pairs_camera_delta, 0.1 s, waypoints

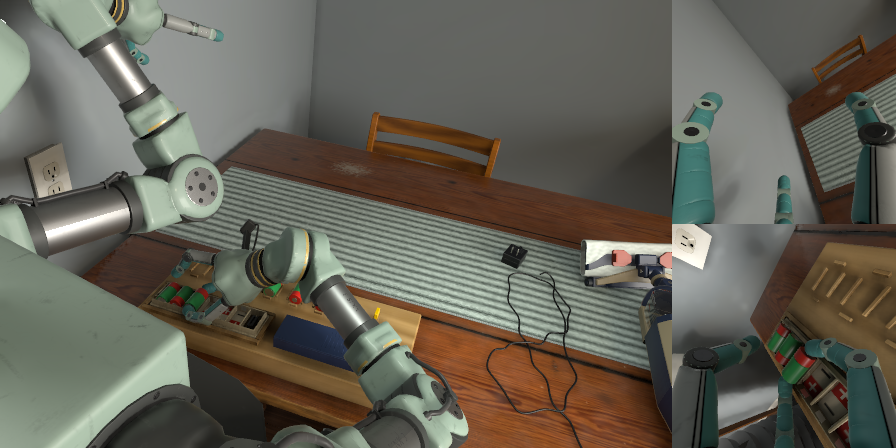R -244 113 865, -82 28 50, 48 81 34, 56, tips 0 -39 147, 28 19 145, -29 18 145. L -270 -331 831, 24 -22 94, 93 33 -16, 142, tips 0 82 147, 71 -41 147, -71 -41 147. Camera 675, 9 -83 -55

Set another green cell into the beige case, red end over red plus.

R: position x=+2 y=-12 z=-8 rotation rx=-0.1 ry=+0.0 rz=+0.0 grip=+6 thumb thumb_x=+0 thumb_y=-1 thumb_z=+0 index index_x=+5 index_y=+1 index_z=+1 middle middle_x=-4 middle_y=+3 middle_z=+1 | L: position x=+0 y=+0 z=+1
